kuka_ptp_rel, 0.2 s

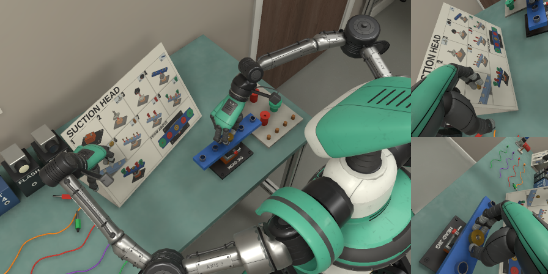R joints 106 32 -98 104 116 -53 -33, 417 47 969, -1 -1 -100, -11 99 -1, 22, tips 15 28 124, 24 65 125, 6 66 125, -10 40 58, -21 40 53. L joints 65 61 -23 74 95 -99 -52, 520 419 1052, 1 0 -100, -51 86 0, 65, tips 15 -7 125, 24 -87 126, 7 -87 125, -10 -41 66, -21 -39 59. Torso joints 236. Base. Camera -102 610 2099, 41 -37 -83, -68 -74 -1

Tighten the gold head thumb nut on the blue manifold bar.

R: PTP_REL {A1 8.74, A2 0.34, A3 -8.51, A4 6.83, A5 -11.25, A6 9.29, A7 27.85}
R: GRIP(7.9)
L: PTP_REL {A1 -0.02, A2 -0.03, A3 -0.02, A4 -0.06, A5 -0.03, A6 0.02, A7 -0.05}
L: GRIP(65.2)
